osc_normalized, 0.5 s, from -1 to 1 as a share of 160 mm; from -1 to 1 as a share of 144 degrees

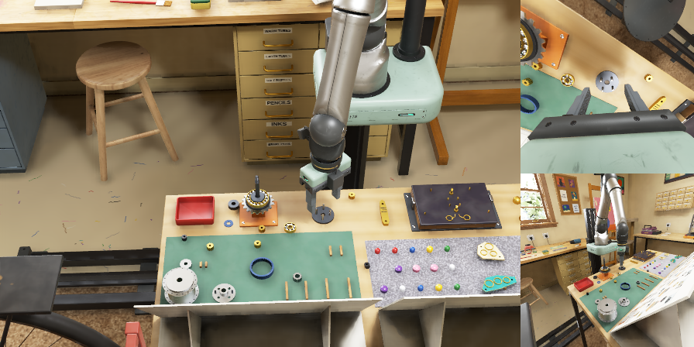R 429 -122 53, 0 0 -100, -57 82 0, 63. Base. Camera 1534 -255 1266, -70 -1 -71, 2 100 -3

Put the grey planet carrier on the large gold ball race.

[0.000, 0.001, -0.225, 0.000, 0.000, 0.000, -0.15, 0.000, 0.000, 0.000]
